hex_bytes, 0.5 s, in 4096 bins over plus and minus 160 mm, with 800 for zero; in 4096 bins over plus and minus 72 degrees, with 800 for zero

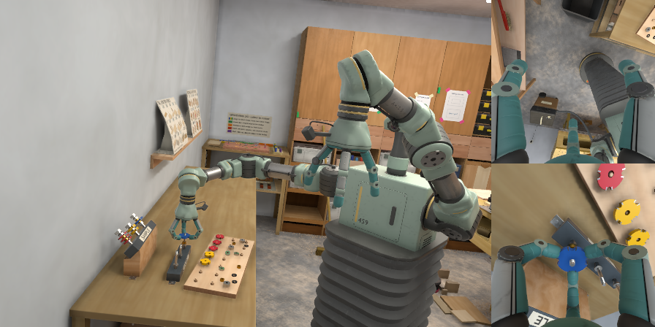R -176 635 1399, 0 100 0, 24 0 -97, 37, tips 0 -28 131, 23 12 131, -23 13 131. L 221 207 769, 0 100 0, -70 0 72, 142, tips 0 82 147, 71 -41 147, -71 -41 147. Base. Camera 711, 2 22 98, 99 -10 0

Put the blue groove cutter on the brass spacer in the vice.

7FD7FB8A0800800800D6E8008008008058108098007F17F2806809805800800800000800800800800800800800800800800800800
